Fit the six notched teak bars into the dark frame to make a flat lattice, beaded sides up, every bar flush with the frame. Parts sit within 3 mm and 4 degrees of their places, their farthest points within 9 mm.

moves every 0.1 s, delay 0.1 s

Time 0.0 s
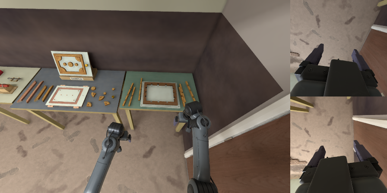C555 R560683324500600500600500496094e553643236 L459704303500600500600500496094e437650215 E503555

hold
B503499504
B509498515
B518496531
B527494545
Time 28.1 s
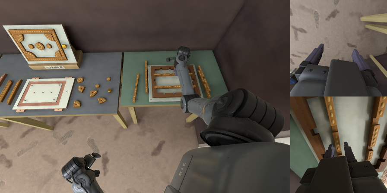C564 R562687400502600499509499400035e561641311 L417703239500600500554500584094e482649176 E442564

R523491483501483497500
R524498481501481497500
R525500481501481496500
R525501482501482496500e506508477
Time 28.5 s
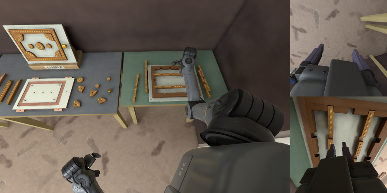C564 R571685393506600501533499405024e565643305 L417703239500600500554500584094e482649176 E442564

R525500483502482496500
R525500483502481497500
R525500482502481497500
R524500483502482497500
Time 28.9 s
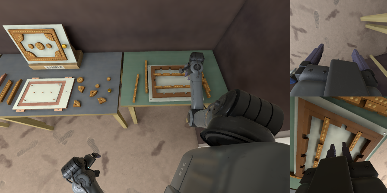C564 R583684385510599507558499419024e567646294 L417703239500600500554500584094e482649176 E442564

R524501483502482497500
R524501483503481497500
R524500483503481497500
R523500483503482498500
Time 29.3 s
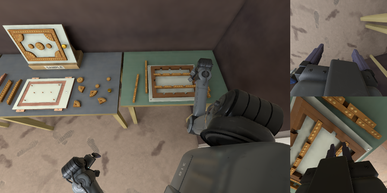C564 R593685377512598514579499438024e565648285 L417703239500600500554500584094e482649176 E442564

R523500483504482498500
R523499483504482498500
R523499483503481498500
R523500484503481499500
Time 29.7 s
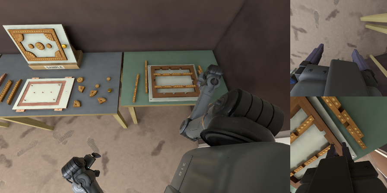C564 R605684368509597523594500466024e553649281 L417703239500600500554500584094e482649176 E442564

R523500484504482499500
R523499483504482499500
R523500482503481499500
R522505483503482499500
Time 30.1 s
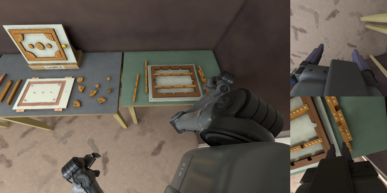C564 R614684362503595530600500490024e544647289 L417703239500600500554500584094e482649176 E442564

R520511484503484500500
R513515489502489500500
R507516495501494500500
R503511497
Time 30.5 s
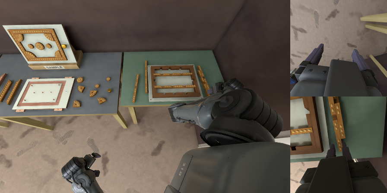C564 R620689356496594534599500511024e542644301 L417703239500600500554500584094e482649176 E442564

hold
hold
hold
R500505500
